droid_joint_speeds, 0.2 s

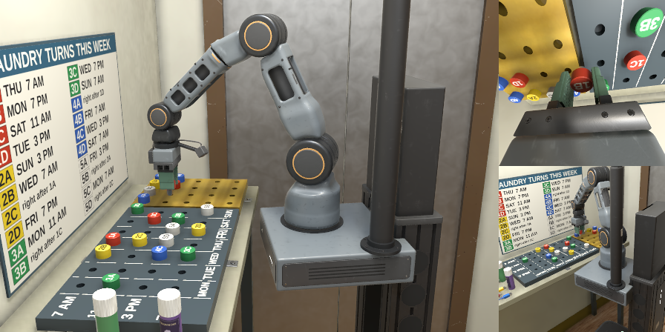R joints 24 16 116 0 47 -13, 422 -161 95, 0 -1 -100, 19 98 0, 32. Torso joints 540. Base. Camera 328 1158 540, -9 -95 -29, -99 10 -2

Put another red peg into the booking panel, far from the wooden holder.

[-0.57, -0.24, 0.34, 0.00, -0.10, 0.57, 0.76, 0.000, 0.000, 0.000, 0.00]
